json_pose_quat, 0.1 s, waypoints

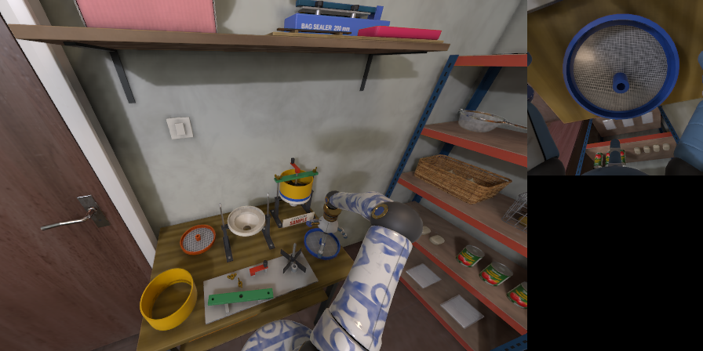R 468 -336 897, 0 -1 -100, 71 -71 1, 142, tips 0 -103 132, 90 52 133, -90 52 133. Base. Camera 25 123 1622, 80 -27 -53, -32 -95 0
{"arm": {"position": [0.468, -0.336, 0.897], "rotation": [0.004, 0.924, 0.383, 0.000], "gripper": 0.142, "thumb": [0.000, -0.103, 0.132], "index": [0.090, 0.052, 0.133], "middle": [-0.090, 0.052, 0.133]}, "base": [0.000, 0.000, 0.000]}

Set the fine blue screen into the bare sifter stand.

{"arm": {"position": [0.475, -0.337, 0.876]}}
